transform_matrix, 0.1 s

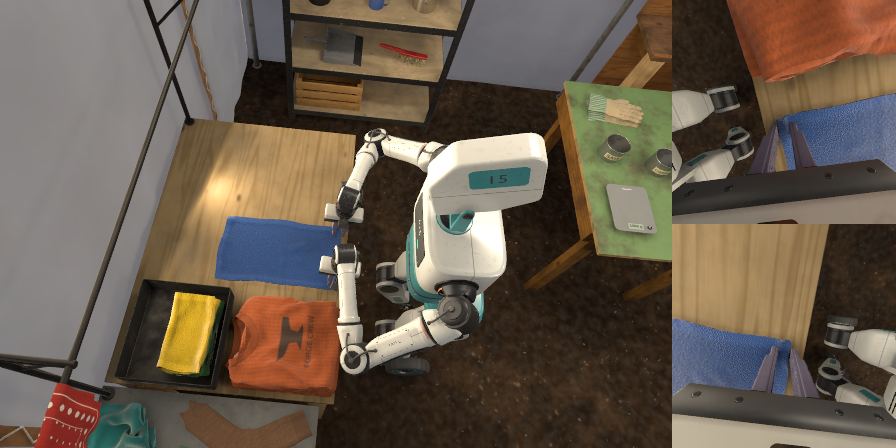R 365 -143 814, 7 0 -100, -100 3 -7, 23. L 369 52 814, 7 -1 -100, 99 -8 7, 22. Base. Camera 417 586 2304, -2 -46 -89, -100 -6 6
right matrix: -0.033 -0.997 0.069 0.365 -0.999 0.033 0.001 -0.143 -0.003 -0.069 -0.998 0.814; gripper: 0.023
left matrix: 0.079 0.994 0.071 0.369 0.997 -0.079 -0.008 0.052 -0.002 0.072 -0.997 0.814; gripper: 0.022
base: 0.000 0.000 0.000

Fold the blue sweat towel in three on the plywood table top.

right matrix: -0.033 -0.997 0.066 0.367 -0.999 0.032 -0.007 -0.143 0.005 -0.066 -0.998 0.812; gripper: 0.020
left matrix: 0.079 0.995 0.063 0.371 0.997 -0.079 -0.005 0.052 0.000 0.063 -0.998 0.812; gripper: 0.019
